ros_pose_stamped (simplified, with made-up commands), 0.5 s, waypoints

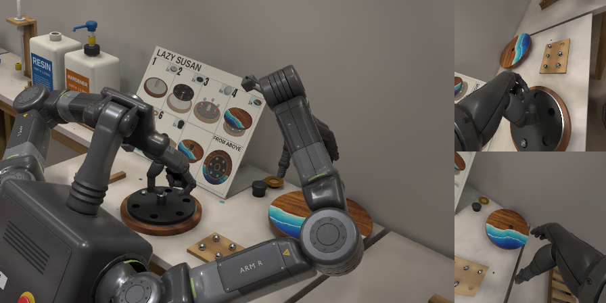R 561 -170 244, 0 0 -100, 100 0 0, 96, tips 15 -12 123, 21 106 124, 4 106 125, -13 107 122, -28 104 102. L 448 107 77, 0 0 -100, -72 69 0, 17, tips 17 -24 106, 17 -70 108, 6 -43 74, -10 -40 65, -22 -40 58. Camera -443 -940 890, 64 63 -45, 72 -69 7
right_pose: {position: {x: 0.5608, y: -0.1697, z: 0.2444}, orientation: {x: -0.707, y: -0.707, z: 0.002, w: 0.001}}
right_gripper: {position: 0.0960}
right_thumb: {thumb_x: 0.0150, thumb_y: -0.0120, thumb_z: 0.1231}
right_index: {index_x: 0.0211, index_y: 0.1056, index_z: 0.1242}
right_middle: {middle_x: 0.0040, middle_y: 0.1063, middle_z: 0.1253}
right_ring: {ring_x: -0.0125, ring_y: 0.1067, ring_z: 0.1216}
right_little: {little_x: -0.0281, little_y: 0.1044, little_z: 0.1022}
left_pose: {position: {x: 0.4481, y: 0.1068, z: 0.0770}, orientation: {x: -0.392, y: 0.920, z: 0.002, w: 0.000}}
left_gripper: {position: 0.0173}
left_thumb: {thumb_x: 0.0169, thumb_y: -0.0242, thumb_z: 0.1065}
left_index: {index_x: 0.0169, index_y: -0.0696, index_z: 0.1079}
left_middle: {middle_x: 0.0058, middle_y: -0.0432, middle_z: 0.0738}
left_ring: {ring_x: -0.0104, ring_y: -0.0401, ring_z: 0.0646}
left_little: {little_x: -0.0221, little_y: -0.0400, little_z: 0.0576}

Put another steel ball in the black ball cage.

right_pose: {position: {x: 0.5604, y: -0.1704, z: 0.2445}, orientation: {x: -0.707, y: -0.707, z: 0.001, w: 0.001}}
left_pose: {position: {x: 0.4365, y: -0.0192, z: 0.0403}, orientation: {x: -0.391, y: 0.920, z: -0.002, w: 0.002}}
left_gripper: {position: 0.0176}
left_thumb: {thumb_x: 0.0170, thumb_y: -0.0237, thumb_z: 0.1073}
left_index: {index_x: 0.0169, index_y: -0.0698, index_z: 0.1078}
left_middle: {middle_x: 0.0058, middle_y: -0.0435, middle_z: 0.0733}
left_ring: {ring_x: -0.0104, ring_y: -0.0401, ring_z: 0.0655}
left_little: {little_x: -0.0212, little_y: -0.0393, little_z: 0.0592}
